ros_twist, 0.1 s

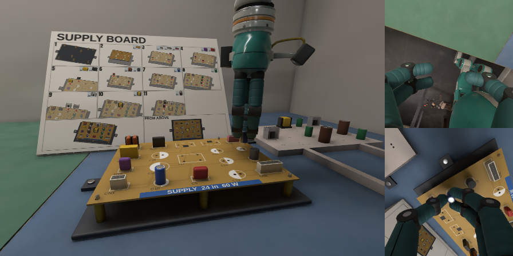R 455 -164 69, 0 0 -100, -88 48 0, 1, tips 0 -10 145, 12 9 146, -12 8 147. L 272 326 202, 0 1 -100, 28 -96 -1, 43, tips 0 31 130, 12 -29 130, -12 -29 131. Base. Head -11 15. Camera 186 -18 149, 95 -19 -26, -19 -98 0

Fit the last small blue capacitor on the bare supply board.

right_twist: {linear: {x: 0.000, y: 0.000, z: 0.000}, angular: {x: 0.00, y: 0.00, z: 0.00}}
right_gripper: {position: 0.000}
right_thumb: {thumb_x: 0.000, thumb_y: 0.000, thumb_z: 0.000}
right_index: {index_x: 0.000, index_y: 0.000, index_z: 0.000}
right_middle: {middle_x: 0.000, middle_y: 0.000, middle_z: 0.000}
left_twist: {linear: {x: 0.000, y: 0.000, z: 0.000}, angular: {x: 0.00, y: 0.00, z: 0.00}}
left_gripper: {position: 0.043}
left_thumb: {thumb_x: 0.000, thumb_y: 0.000, thumb_z: 0.000}
left_index: {index_x: 0.000, index_y: 0.000, index_z: 0.000}
left_middle: {middle_x: 0.000, middle_y: 0.000, middle_z: 0.000}
cmd_vel: {linear: {x: 0.000, y: 0.000}, angular: {z: 0.00}}
head: {pan: 0.00, tilt: 0.00}
